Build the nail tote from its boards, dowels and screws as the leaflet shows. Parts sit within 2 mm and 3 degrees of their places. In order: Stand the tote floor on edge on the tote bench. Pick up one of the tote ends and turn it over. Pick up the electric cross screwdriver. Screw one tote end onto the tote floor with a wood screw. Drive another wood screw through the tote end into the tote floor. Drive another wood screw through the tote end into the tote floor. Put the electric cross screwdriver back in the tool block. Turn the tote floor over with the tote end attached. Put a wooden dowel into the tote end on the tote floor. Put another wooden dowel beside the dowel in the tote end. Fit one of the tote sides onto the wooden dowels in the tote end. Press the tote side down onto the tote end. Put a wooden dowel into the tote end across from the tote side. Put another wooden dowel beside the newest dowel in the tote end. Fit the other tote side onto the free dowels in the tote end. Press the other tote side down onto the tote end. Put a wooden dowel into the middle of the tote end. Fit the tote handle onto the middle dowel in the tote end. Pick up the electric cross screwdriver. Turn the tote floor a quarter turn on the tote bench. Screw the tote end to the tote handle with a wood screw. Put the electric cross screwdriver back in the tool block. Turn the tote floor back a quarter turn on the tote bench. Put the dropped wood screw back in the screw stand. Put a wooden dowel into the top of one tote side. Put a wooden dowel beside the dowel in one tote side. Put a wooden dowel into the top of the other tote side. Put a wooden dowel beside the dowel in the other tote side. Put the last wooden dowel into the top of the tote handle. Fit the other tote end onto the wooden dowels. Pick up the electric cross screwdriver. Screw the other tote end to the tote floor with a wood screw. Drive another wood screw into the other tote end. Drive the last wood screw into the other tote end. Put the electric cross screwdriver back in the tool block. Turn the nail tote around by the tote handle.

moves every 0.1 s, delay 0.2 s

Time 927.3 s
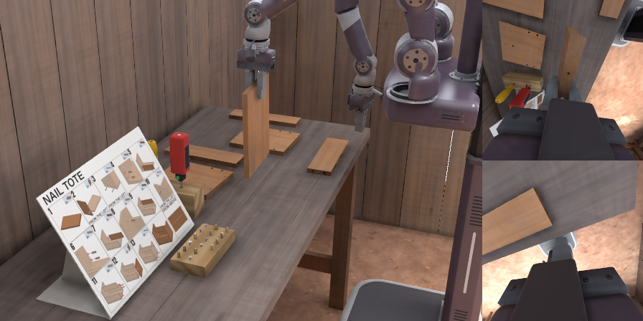C525 R595715768500600500554500584000e578590775 L506657685500600499593500464020e566566671

hold
L500504500
Re501500500 L501511500e493501502
L501518499
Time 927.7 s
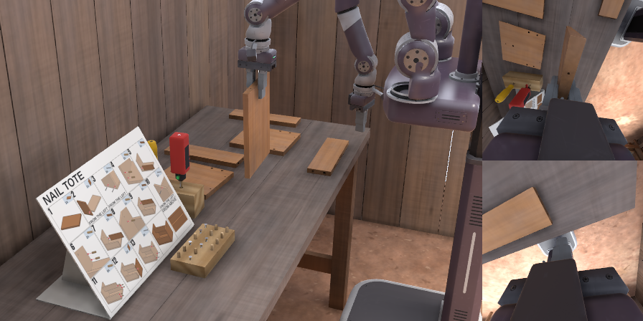C525 R596715768500600500554500584000e578590775 L507657685500600500593500464020e566566671

L501521499
L501522499
L500518499
L501513499
